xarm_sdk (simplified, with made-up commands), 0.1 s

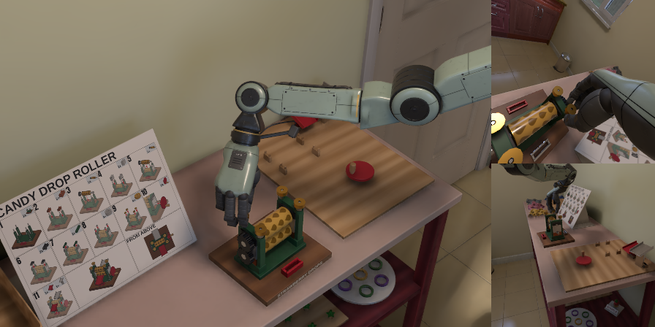R 608 439 171, 0 0 -100, -37 93 0, 22, tips 19 35 149, 31 77 150, 8 76 150, -13 48 80. Base. Camera -197 1321 1358, 51 -56 -66, -74 -67 0
arm.set_servo_cartesian([607.9, 439.3, 171.4, -180.0, -0.1, -158.1])
arm.set_gripper_position(164)
arm.move_thumb(19.5, 35.3, 148.7)
arm.move_index(31.1, 76.9, 150.1)
arm.move_middle(8.2, 76.3, 150.0)
arm.move_ring(-13.3, 48.5, 79.5)
base.move(0.0, 0.0, 0.0)

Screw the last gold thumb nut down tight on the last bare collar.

arm.set_servo_cartesian([608.0, 439.4, 172.3, -180.0, -0.1, -154.1])
arm.set_gripper_position(40)
arm.move_thumb(19.5, 39.3, 148.7)
arm.move_index(31.1, 75.9, 150.1)
arm.move_middle(8.2, 72.3, 150.0)
arm.move_ring(-13.3, 48.7, 79.1)
